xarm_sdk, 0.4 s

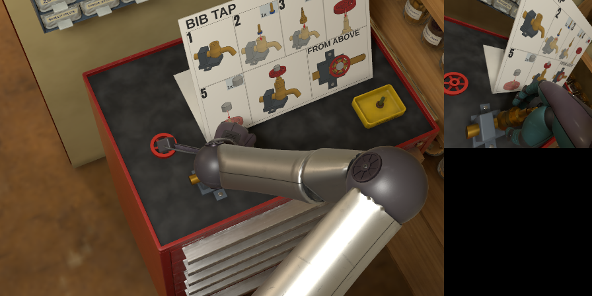R 539 -123 92, -1 -1 -100, 89 -46 0, 40, tips 15 19 125, 24 74 126, 6 74 125, -10 41 66, -22 39 59. Base. Camera 1 29 1300, 42 -11 -90, -19 -98 4
arm.set_servo_cartesian([538.7, -123.1, 91.7, -179.8, 0.6, 62.4])
arm.set_gripper_position(353)
arm.move_thumb(15.0, 19.3, 124.5)
arm.move_index(24.0, 74.4, 125.6)
arm.move_middle(6.5, 74.0, 125.4)
arm.move_ring(-10.0, 40.6, 66.4)
arm.move_little(-21.6, 39.3, 59.4)
base.move(0.0, 0.0, 0.0)

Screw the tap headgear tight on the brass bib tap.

arm.set_servo_cartesian([539.5, -123.4, 92.0, -180.2, 0.1, 119.6])
arm.set_gripper_position(355)
arm.move_thumb(15.3, 19.0, 124.5)
arm.move_index(24.0, 74.6, 125.6)
arm.move_middle(6.8, 73.9, 125.4)
arm.move_ring(-10.0, 40.6, 66.6)
arm.move_little(-21.4, 39.2, 59.7)
base.move(0.0, 0.2, 0.0)
